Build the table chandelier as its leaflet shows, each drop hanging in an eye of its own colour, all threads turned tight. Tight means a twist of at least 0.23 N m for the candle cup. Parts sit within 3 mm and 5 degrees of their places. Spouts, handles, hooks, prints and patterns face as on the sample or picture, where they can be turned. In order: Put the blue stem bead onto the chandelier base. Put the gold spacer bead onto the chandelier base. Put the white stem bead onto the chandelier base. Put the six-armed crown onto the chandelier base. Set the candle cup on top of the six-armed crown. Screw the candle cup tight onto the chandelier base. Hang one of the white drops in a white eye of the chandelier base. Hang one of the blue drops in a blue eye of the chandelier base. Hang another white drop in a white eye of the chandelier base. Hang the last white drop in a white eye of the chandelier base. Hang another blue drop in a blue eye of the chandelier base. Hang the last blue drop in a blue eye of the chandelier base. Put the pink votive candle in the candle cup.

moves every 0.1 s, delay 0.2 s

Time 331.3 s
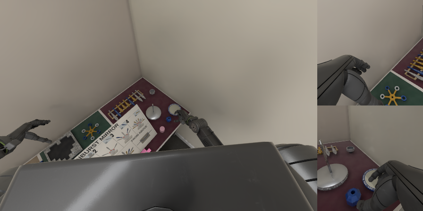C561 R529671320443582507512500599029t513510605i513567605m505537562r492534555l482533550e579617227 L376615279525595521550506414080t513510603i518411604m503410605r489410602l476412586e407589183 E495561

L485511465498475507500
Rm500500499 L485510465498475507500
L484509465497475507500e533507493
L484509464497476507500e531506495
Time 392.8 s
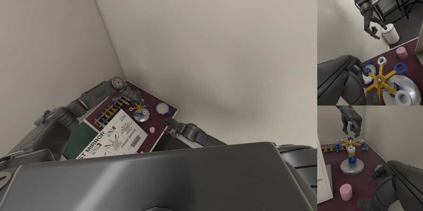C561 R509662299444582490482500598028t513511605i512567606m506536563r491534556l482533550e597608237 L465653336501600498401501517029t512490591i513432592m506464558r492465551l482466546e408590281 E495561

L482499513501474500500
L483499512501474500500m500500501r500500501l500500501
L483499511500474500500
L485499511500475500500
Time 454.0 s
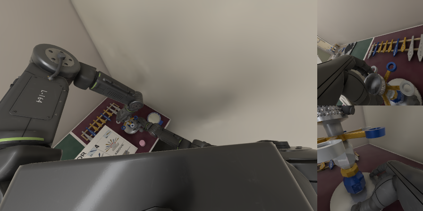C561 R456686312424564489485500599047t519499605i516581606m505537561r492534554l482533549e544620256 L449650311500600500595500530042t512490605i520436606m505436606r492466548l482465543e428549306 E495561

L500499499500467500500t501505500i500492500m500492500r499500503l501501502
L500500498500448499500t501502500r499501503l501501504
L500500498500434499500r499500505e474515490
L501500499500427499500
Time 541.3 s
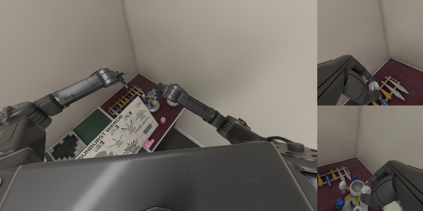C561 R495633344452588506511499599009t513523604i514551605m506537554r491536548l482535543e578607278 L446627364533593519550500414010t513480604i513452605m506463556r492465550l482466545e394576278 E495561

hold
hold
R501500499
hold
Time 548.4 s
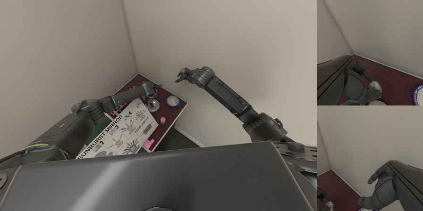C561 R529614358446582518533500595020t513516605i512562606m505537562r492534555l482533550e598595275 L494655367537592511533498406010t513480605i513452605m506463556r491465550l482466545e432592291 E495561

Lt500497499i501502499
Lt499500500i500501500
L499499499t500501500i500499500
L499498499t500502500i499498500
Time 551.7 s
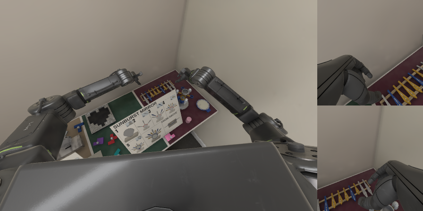C561 R529614357446582518532500595020t513516605i512562606m505537562r492534555l482533550e596595276 L467635371535593514538499407020t513483605i513438605m505463562r491466555l482467550e406581284 E495561

B491512539
B494508525
B498504512
B500503509
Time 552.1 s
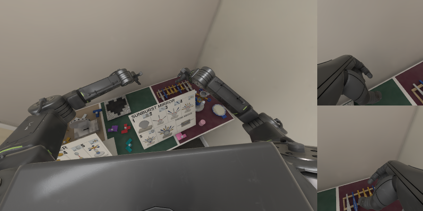C561 R529614358446582518533500595020t513516605i512562606m505537562r492534555l482533550e598595276 L467635371536592514537499407020t513483605i513438605m505463562r491466555l482467550e408581286 E495561

B500507519
B499513535
B498519549
B497523560
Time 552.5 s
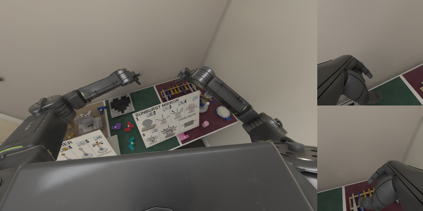C561 R529615358446582518533500595020t513516605i512562606m505537562r492534555l482533550e596595276 L467635371535593514537500407020t513483605i513438605m505463562r491466555l482467550e407581287 E495561

B496526568
B496528573
B496528575
B497527573
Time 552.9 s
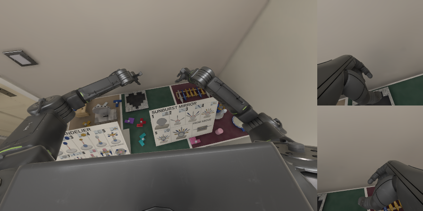C561 R528614358446582518532500595020t513516605i512562606m505537562r492534555l482533550e595595277 L466635371535593514538499407020t513483605i513438605m505463562r491466555l482467550e405581284 E495561

B497526568
L500499499 B497523561
B497519550
B499514537
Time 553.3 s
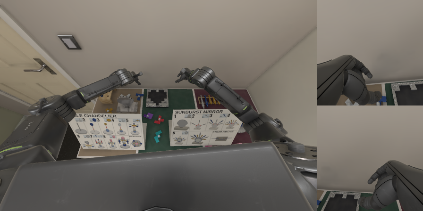C561 R529614358446582518532500595020t513516605i512562606m505537562r492534555l482533550e598595275 L467635371535592514538499407020t513483605i513438605m505463562r491466555l482467550e409581287 E495561

B500509522
B500504510
B501503511
B504507523
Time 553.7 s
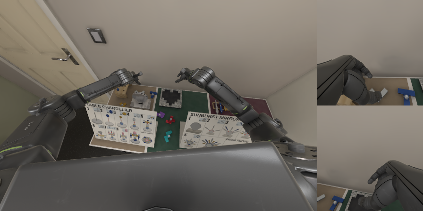C561 R529614358446582519533500595020t513516605i512562606m505537562r492534555l482533550e600595275 L467635371536592514537499407020t513483605i513438605m505463562r491466555l482467550e410581288 E495561

B506513538
B508519551
B510523562
B511525570
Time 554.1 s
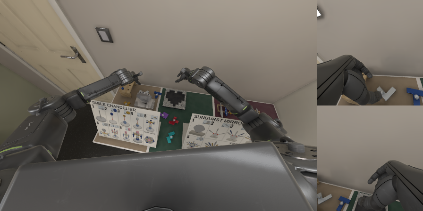C561 R528615358446582518532500595020t513516605i512562606m505537562r492534555l482533550e596595275 L466635371535593514538500407020t513483605i513438605m505463562r491466555l482467550e406581288 E495561

B511526574
B511527575
B511526572
B510524567
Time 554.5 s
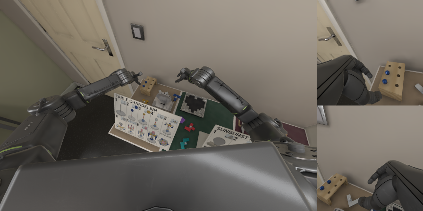C561 R529615358446582518532500595020t513516605i512562606m505537562r492534555l482533550e599595274 L467635371535593514538499407020t513483605i513438605m505463562r491466555l482467550e409581287 E495561

B509521559
B507517548
B505512534
B503507519
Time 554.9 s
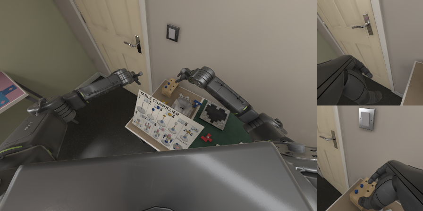C561 R529614358446582518533500595020t513516605i512562606m505537562r492534555l482533550e599595274 L467635371536592514538499407020t513483605i513438605m505463562r491466555l482467550e409581287 E495561

hold
hold
hold
hold
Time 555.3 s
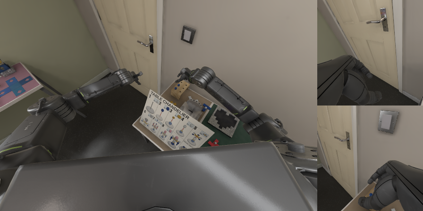C561 R529614358446582518533500595020t513516605i512562606m505537562r492534555l482533550e599595275 L467635371536592514537499407020t513483605i513438605m505463562r491466555l482467550e410581287 E495561

hold
hold
hold
hold
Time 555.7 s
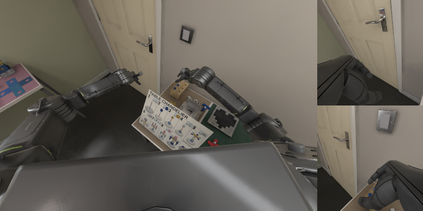C561 R529614358446582518532500595020t513516605i512562606m505537562r492534555l482533550e598595275 L466635371535593514538500407020t513483605i513438605m505463562r491466555l482467550e408581288 E495561

hold
R502505502
R505513507
R510525514
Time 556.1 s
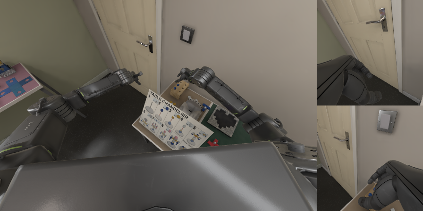C561 R529614358446582518532500595020t513516605i512562606m505537562r492534555l482533550e598595275 L467635371535593514538500407020t513483605i513438605m505463562r491466555l482467550e409581288 E495561

R515535520500499500500
R520544525
R524549528501499500500
R525553530501499500500
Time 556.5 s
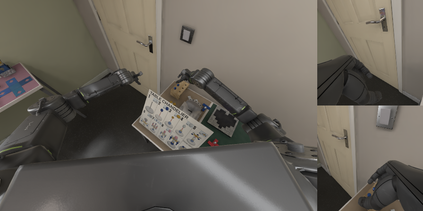C561 R531621362446582518532500595020t513516605i512562606m505537562r492534555l482533550e598596275 L467635371535593514538500407020t513483605i513438605m505463562r491466555l482467550e409581288 E495561

R525555531501499500500
R523556532501499500500
R519557531
R512556528501499500500
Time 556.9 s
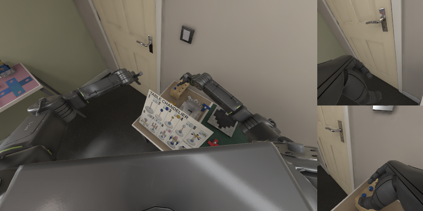C561 R538636371445582517530500595020t513516605i512562606m505537562r492534555l482533550e595598276 L467635371535593514538500407020t513483605i513438605m505463562r491466555l482467550e409581288 E495561

R505554524
R499544518
R496532512
R496518506
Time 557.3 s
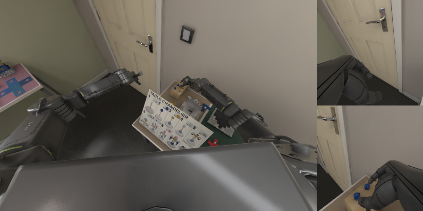C561 R543654380444581516529501596020t513516605i512562606m505537562r492534555l482533550e587599282 L467635371535593514538500407020t513483605i513438605m505463562r491466555l482467550e409581287 E495561

R497508502
R499503500500500499500
hold
hold
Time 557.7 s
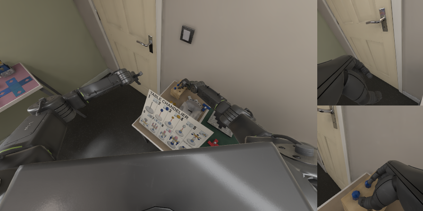C561 R542663383445582517529500596020t513516605i512562606m505537562r492534555l482533550e580599286 L467635371535593514538500407020t513483605i513438605m505463562r491466555l482467550e409581287 E495561

hold
R495504500
R490510501
R487515502
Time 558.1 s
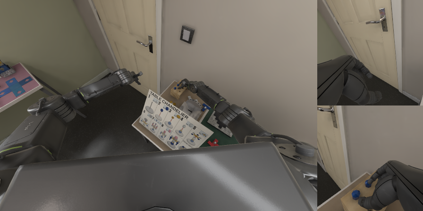C561 R542663383445582517529500596020t513516605i512562606m505537562r492534555l482533550e579599287 L467635371535593514538500407020t513483605i513438605m505463562r491466555l482467550e409581287 E495561

R485517502500501500500
R486518502
R488515501
R492510501
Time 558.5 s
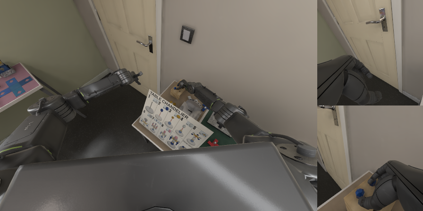C561 R539667384445582517529500596020t513516605i512562606m505537562r492534555l482533550e574599289 L467635371535593514538500407020t513483605i513438605m505463562r491466555l482467550e409581287 E495561

hold
hold
Ri500501500
Rt499500499
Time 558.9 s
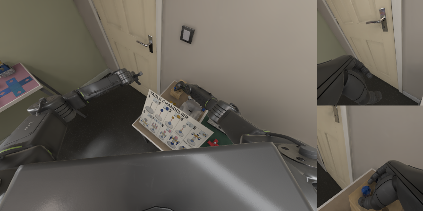C561 R536671385445582517530500596020t513516605i513561606m505537562r492534555l482533550e568599292 L467635371535593514538500407020t513483605i513438605m505463562r491466555l482467550e409581287 E495561

Ri500502499
hold
R499500497t499501500
R499500496i500501500
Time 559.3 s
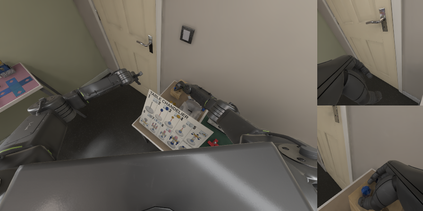C561 R536671386445582517530500596020t513516604i513561605m505537562r492534555l482533550e567599293 L467635371535593514538500407020t513483605i513438605m505463562r491466555l482467550e409581288 E495561

Rt499505500i500495500m500500499r500500499
Rt500510499i501490499m500500497r500500497l500500498
Rt500511498i501488498
Ri501493498m500500497
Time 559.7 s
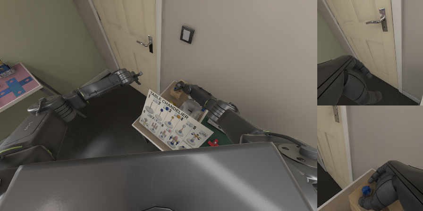C561 R536672386445582517530500596020t513517604i513562605m505537562r492534555l482533550e567599292 L467635371535593514538500407020t513483605i513438605m505463562r491466555l482467550e409581288 E495561

R499500498t498495500i499508501m500500502r500500502l500500502
Rt498491501i499511502r500500502l500500502
Rt498490502i499511502
Rt498498501i499503501r500500501
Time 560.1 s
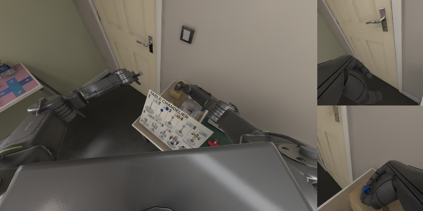C561 R536672385445582517530500596009t514524603i514553603m505537559r492534553l482533548e567599292 L467635371535593514538500407020t513483605i513438605m505463562r491466555l482467550e409581288 E495561

Rt498504501i499497501m500500501
Rt499506500
Rt499506500i500494500
Rt499507499i500492499
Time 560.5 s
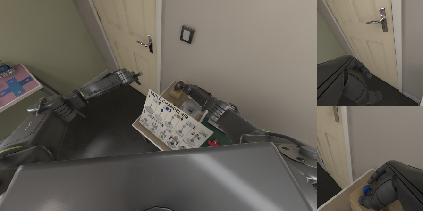C561 R536672386445582517530500596019t514518605i513561605m505537562r492534555l482533550e567599293 L467635371535592514538500407020t513483605i513438605m505463562r491466555l482467550e409581288 E495561

Ri500491499
hold
Rt499500500i500493500
Ri500497499
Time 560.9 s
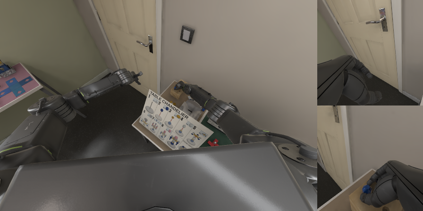C561 R536671386445582517530500595011t514524605i513557606m505536562r492534555l482533550e567599292 L467635371535593514538500407020t513483605i513438605m505463562r491466555l482467550e409581288 E495561

Rt500505499i501493498m500500499
Rt500510497i501489496m500500497r500500498l500500498
Rt500512496i501487496l501500498
R499499497m500500497r500500497
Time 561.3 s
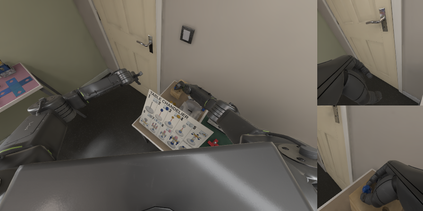C561 R536671386445582517530500595008t513525605i513554606m505537562r492534555l482533550e567599292 L467635371535593514538500407020t513483605i513438605m505463562r491466555l482467550e409581288 E495561

R499494496i502487496m500500497l501501498
R499485496t501511497r500500498e515499496
R500472497e524499492
R500460498t501508498i501492497m500500497r500500498l500500498
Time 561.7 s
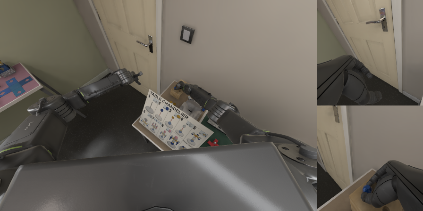C561 R536671385445582517530500596006t513526604i513553605m505537559r492534553l483533548e568599292 L467635371535593514538499407020t513483605i513438605m505463562r491466555l482467550e409581288 E495561

R499454497t501509497i501491497r500500498
R496450496t501511497i501490497r500500498l500500498
R487448493500499500500t501512497i502488497m500500498r500500498l500500498
R477446490499498501500r500501498
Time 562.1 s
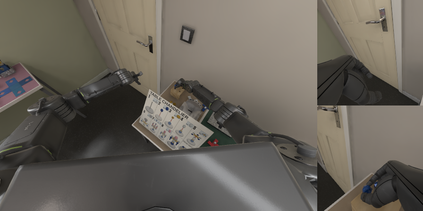C561 R535662385445582517530500596007t513525604i513553605m505537556r492534551l482534545e576599289 L467635371535593514538499407020t513483605i513438605m505463562r491466555l482467550e409581287 E495561

R467445489499497501500i502488496m500501498l500501499
R461445487499496501500
R458446487500496500500e498493509
R456447487500496500500r500501499l500501499
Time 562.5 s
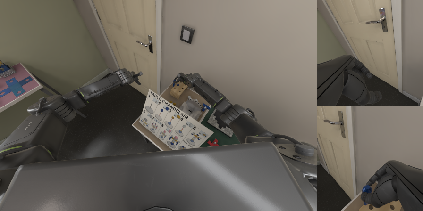C561 R530646383445582516528501596007t513526604i513553606m505537554r492534548l482534544e581598287 L467635371535593514538499407020t513483605i513438605m505463562r491466555l482467550e409581287 E495561

R457451487501497500500
R461457486501497500500
R473468483
R487479481
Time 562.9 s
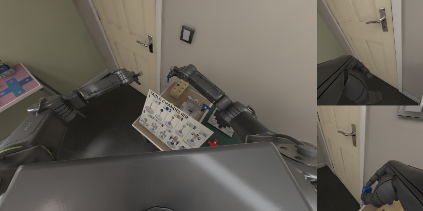C561 R518631380444582514525501597007t513525604i513552605m505538553r492535548l482535543e580596289 L467635371535593514538499407020t513483605i513438605m505463562r491466555l482467550e409581287 E495561

R497489485
R501495490t501510497i501490497r499501499
Rt501507498i501494498r499501500
Rt501505499i501495499m500500501r500500501l500499501
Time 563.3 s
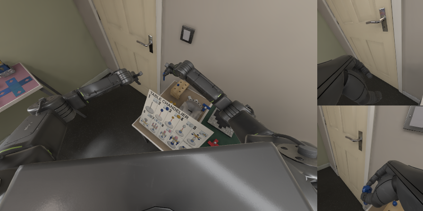C561 R511621375444582513523500597007t513525604i513552605m505538553r492535547l482535543e580596289 L467635371535592514538499407020t513483605i513438605m505463562r491466555l482467550e409581287 E495561

Rm500499502r500499502l500499502
Rm500499503
Rr500500502
B500500495
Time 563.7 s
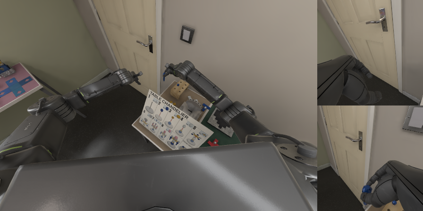C561 R510621374444582513523500597008t513525604i513553606m505537554r492535548l482534543e580596289 L467635371535593514538499407020t513483605i513438605m505463562r491466555l482467550e409581287 E495561

B500500486
B500500476
B500500467
B500499457
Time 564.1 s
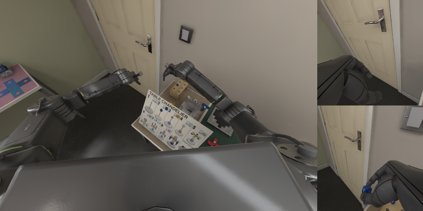C561 R511621374444582513523500597007t513525604i513553606m505537556r492535550l482534544e581596289 L467635371535592514538499407020t513483605i513438605m505463562r491466555l482467550e409581288 E495561

B500499448
B500500441
B500500435
B499499429
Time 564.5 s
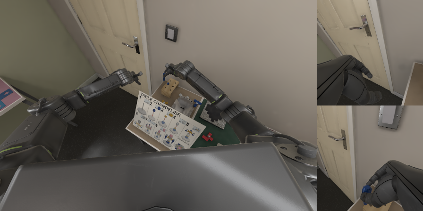C561 R511621374444582513523500597007t513525604i513553606m505537556r492535550l482534544e581596289 L467635371535592514538499407020t513483605i513438605m505463562r491466555l482467550e409581287 E495561

B499499424
B500500420
B500500418
B500499418
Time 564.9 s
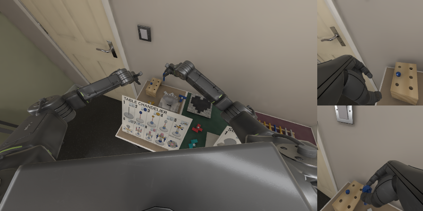C561 R511621374444582513523500597007t513525604i513553606m505537556r492535550l482534544e581596289 L467635371535592514538499407020t513483605i513438605m505463562r491466555l482467550e409581287 E495561

B500499418
B500499419
B499499422
B499499427
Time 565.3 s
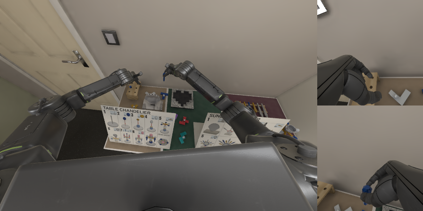C561 R511621374444582513523500597007t513525604i513553606m505537556r492535550l482534544e580596289 L467635371535593514538499407020t513483605i513438605m505463562r491466555l482467550e409581287 E495561

B500500432
B500500438
B500500445
B500500453
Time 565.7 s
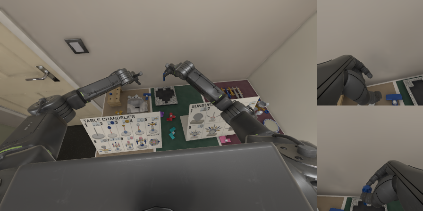C561 R510621374444582513523500597007t513525604i513553606m505537556r492535550l482534544e582596287 L467635371535593514538499407020t513483605i513438605m505463562r491466555l482467550e410581290 E495561

B500500462
B500499471
B500499481
B500500491
